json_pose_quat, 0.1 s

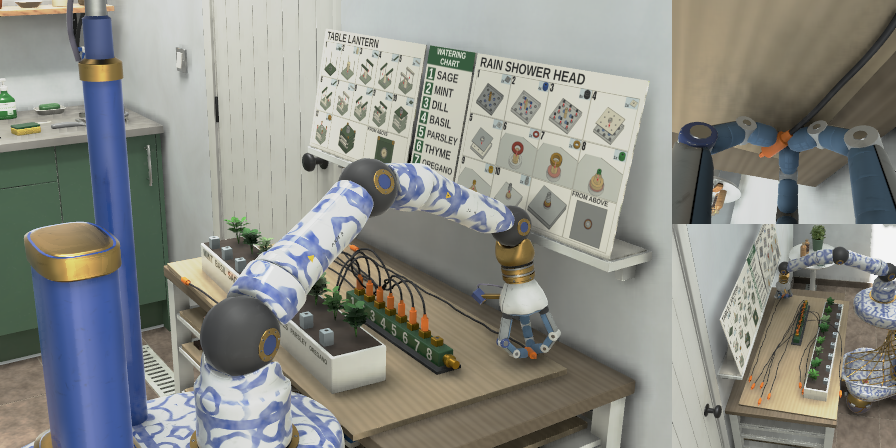R 676 40 877, 10 -19 -98, 99 -11 12, 8, tips 0 -16 132, 8 8 131, -5 8 130. Base. Camera -423 -1028 1623, 50 81 -31, 85 -53 0
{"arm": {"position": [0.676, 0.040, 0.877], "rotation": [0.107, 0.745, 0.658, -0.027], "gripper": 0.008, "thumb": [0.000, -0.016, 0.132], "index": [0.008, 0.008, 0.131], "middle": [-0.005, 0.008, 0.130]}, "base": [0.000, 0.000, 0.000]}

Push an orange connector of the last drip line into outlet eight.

{"arm": {"position": [0.674, 0.044, 0.889], "gripper": 0.000, "thumb": [0.000, -0.003, 0.124], "index": [-0.005, -0.002, 0.120], "middle": [0.004, -0.002, 0.120]}}
